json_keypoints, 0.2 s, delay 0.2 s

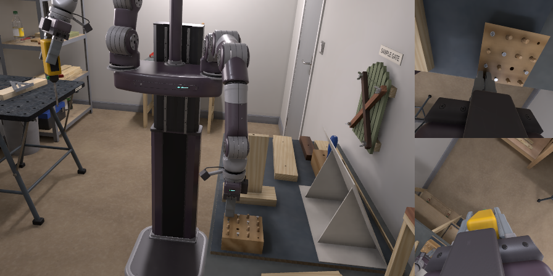R 391 -321 1323, 28 -26 -92, -68 -73 0, 46. L 525 288 916, 0 0 -100, 100 0 0, 6. Base. Camera 1448 271 1572, -91 -7 -41, -10 99 6
{"right": {"points": [357.8, -289.2, 1433.7, 413.8, -296.5, 1322.8, 368.8, -344.8, 1323.0]}, "left": {"points": [524.4, 288.0, 1036.4, 537.6, 288.0, 916.5, 511.5, 288.1, 916.4]}, "base": [0.0, 0.0, 0.000]}

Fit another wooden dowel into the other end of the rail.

{"right": {"points": [357.3, -289.1, 1434.8, 410.0, -300.0, 1324.0, 371.7, -341.1, 1324.0]}, "left": {"points": [498.2, 297.7, 1109.4, 508.3, 297.4, 989.4, 488.3, 297.5, 989.4]}}
